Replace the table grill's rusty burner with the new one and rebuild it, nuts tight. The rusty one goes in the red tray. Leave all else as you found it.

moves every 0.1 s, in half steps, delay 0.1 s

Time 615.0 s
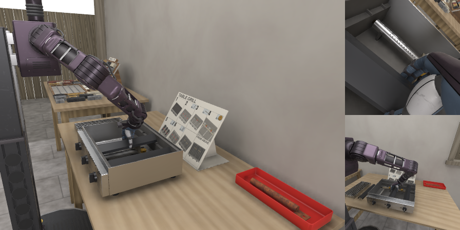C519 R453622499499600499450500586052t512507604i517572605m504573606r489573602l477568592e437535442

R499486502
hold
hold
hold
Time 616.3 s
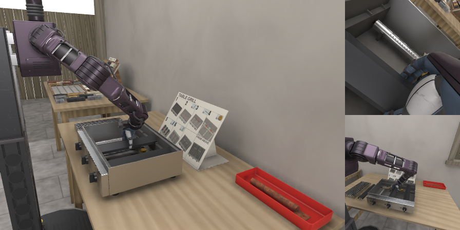C519 R453623499497600498450500586052t512507605i517572605m504573606r489573602l477568592e437536443

R499502502t501513499i500493500m500496500r500498500
Rt499500500i500499500m500499500r500500501
Rt500498500i500502500m500502500r500502500l500502500
Rt500496500i500504500m500504500r500504500l500505500
Rt500491500i500509500m500510500r500509499l500511498
Rm500508500r500506500l500510498
Rt500495500i500504500m500504499
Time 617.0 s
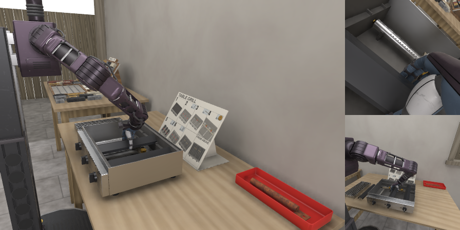C519 R453624499497600498450500586063t512502605i518577605m504578606r489578603l477573591e437536443

hold
R499474502t500501500i500499500m499499500l500502499
R499432502
R492408514r500500499
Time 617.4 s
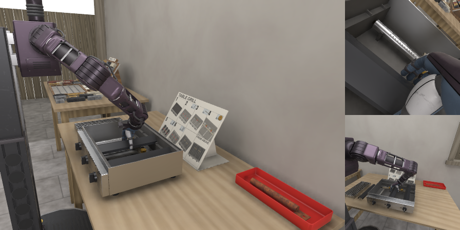C519 R453622499497600498450500586072t512497605i518581605m504582605r489581603l477580590e437535443

R477412533
R463438560500500500500e507476500
R454470582
R446492596500500500500
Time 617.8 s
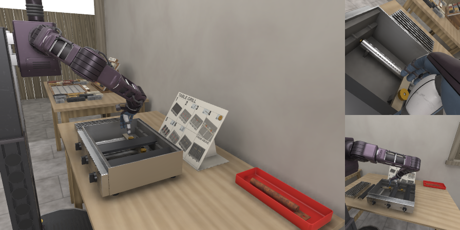C519 R449605505497600498450501587071t512498605i518581605m503581606r489581602l477582589e436527439

R443500599
R441500600501500498500
R441500600
R441498600503500499500e533524572
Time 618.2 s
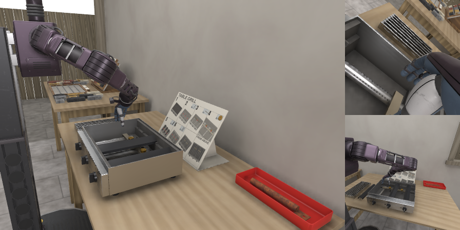C519 R438605525498600497450501586071t512498605i518581605m503581606r489581602l477582589e442532449

R441498600503500499500e529528579
R442498598e523532585
R440500597501500498500
R439500599
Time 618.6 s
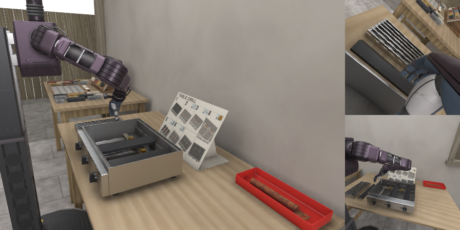C519 R426604545499600498450501586071t512498605i518581605m503581606r489581602l477582589e448538465

R442500598
R444504595
R445516593502500497500
R455544573
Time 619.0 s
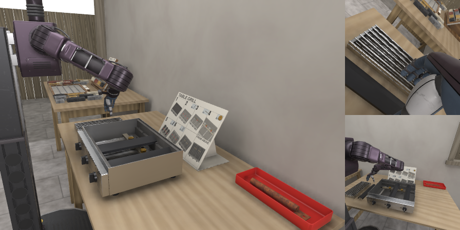C519 R414605565499600499450501586071t512498605i518581605m503581606r489581602l477582589e449546485

R475578541
R490578513
R497546501
hold
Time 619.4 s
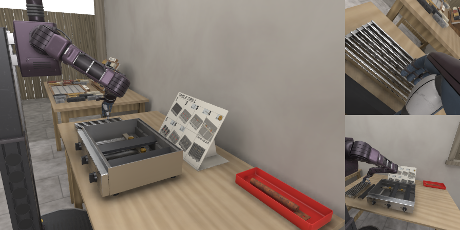C519 R408617575500600499450501586071t512498605i518581605m503581606r489581602l477582589e444555497

hold
hold
R500542500
R501582498500502500500
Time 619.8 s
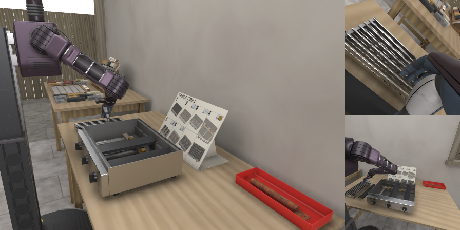C519 R408619575501600499449501586071t512498605i518581605m503581606r489581602l477582589e443556497

R501596498
R500586500e475526517
R500572500
R500556500
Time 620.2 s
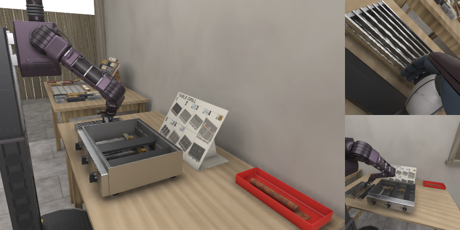C519 R409636575500600499450501587071t512498605i518581605m503581606r489581602l477582589e438562499

R500530500
R500510500
R497502501
Rt500505500i500495500m500496500r500494500l500489503
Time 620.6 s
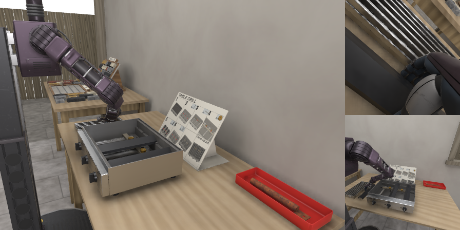C519 R409644575500600500450500587070t512498605i518581605m503581606r489581602l477582589e435565501

Rl500487503
Ri500495500m500495500r500494500
Rt500504500i500495500m500495500r500494500l500494500
Rt500504500i500495500m500495500r500494500l500495500
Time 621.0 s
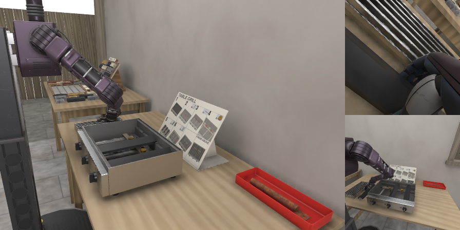C519 R409644575500600500450500587062t512502605i518576605m503579605r489575602l477570592e435565501

Rt500504500i500495500m500495500r500494500l500495500
Rt500499500i500499500m500495500r500500501l500494500
Ri500501500m500495500l500495500
Rm500495500l500495500
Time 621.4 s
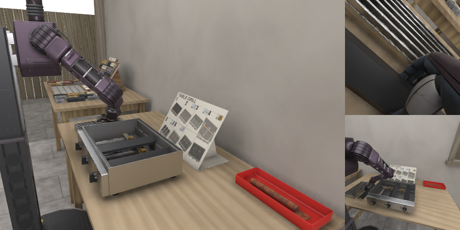C519 R409644575500600500450500587057t512504604i518572605m503575605r489572602l477564592e435565501

Rm500495500l500501500
Rm500495500l500501500
Rt500505500i500498500m500499500l500507500
Rt501510500i500495500m500499500
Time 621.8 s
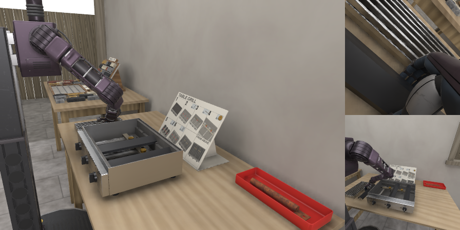C519 R409644575500600500450500587057t512503605i518573605m503571605r489573603l477563592e435565501

Rt501511500i500494500m501497500
Rt501512500i500493500m500495500r500499499l500499500
Rt500513500i500493500m500494500l500499500
Rt500514499i500492499m500493499
Rt500515499r501498500l500499500
R500498500t501517499i500491500
R500490500
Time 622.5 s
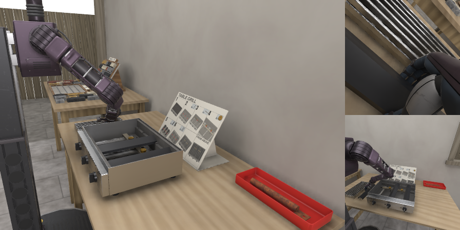C519 R409644575500600500450500587053t512505605i518571605m503571605r489572602l477567592e435565501

R499480502t501519498i499490499m500493499r500498500
R498472503t501521498i499489499m500492499
R499474502
R497482501t500523497i500488499r500497500
